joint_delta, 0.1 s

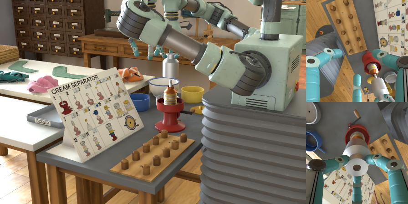R joints 108 33 -80 99 -122 136 85, 468 -151 327, 0 0 -100, -41 91 0, 35, tips 0 -25 145, 22 13 146, -22 12 146. L joints 119 28 -85 97 -109 131 38, 437 109 382, 0 0 -100, 98 19 0, 67, tips 0 42 146, 36 -21 146, -36 -21 147. Torso joints 274. Base. Camera -263 1374 675, 45 -84 -32, -88 -47 0

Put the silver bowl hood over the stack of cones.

R490502504509498495509485t500519491i477487486m523486486 L500500500501500500501501t500500500i500500500m500499500 B500500500
